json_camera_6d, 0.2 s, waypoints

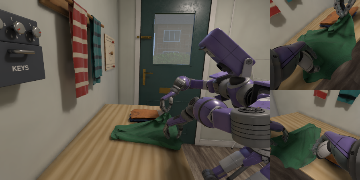R 217 143 962, 1 99 -14, -100 0 -8, 0, tips 15 49 120, 23 54 124, 3 55 124, -13 52 121. L 211 250 786, 0 96 28, 93 10 -35, 29, tips 15 -25 125, 21 -69 125, 4 -69 125, -13 -70 122. Base. Camera 449, 2 -98 -21
{"right": {"position": [0.217, 0.143, 0.962], "rotation": [0.084, -0.135, -0.987, -0.996, -0.003, -0.085], "gripper": 0.000, "thumb": [0.015, 0.049, 0.120], "index": [0.023, 0.054, 0.124], "middle": [0.003, 0.055, 0.124], "ring": [-0.013, 0.052, 0.121]}, "left": {"position": [0.211, 0.250, 0.786], "rotation": [0.365, -0.259, 0.894, 0.931, 0.097, -0.352], "gripper": 0.029, "thumb": [0.015, -0.025, 0.125], "index": [0.021, -0.069, 0.125], "middle": [0.004, -0.069, 0.125], "ring": [-0.013, -0.070, 0.122]}, "base": [0.000, 0.000, 0.000]}

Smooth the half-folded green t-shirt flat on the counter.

{"right": {"position": [0.217, 0.143, 0.961], "rotation": [0.084, -0.135, -0.987, -0.996, -0.003, -0.085], "gripper": 0.000, "thumb": [0.019, 0.065, 0.112], "index": [0.020, 0.042, 0.118], "middle": [0.004, 0.049, 0.121], "ring": [-0.013, 0.052, 0.121]}, "left": {"position": [0.213, 0.262, 0.790], "rotation": [0.365, -0.259, 0.894, 0.931, 0.097, -0.352], "gripper": 0.029, "thumb": [0.015, -0.025, 0.125], "index": [0.021, -0.069, 0.125], "middle": [0.004, -0.069, 0.125], "ring": [-0.013, -0.070, 0.122]}, "base": [0.000, 0.000, 0.000]}
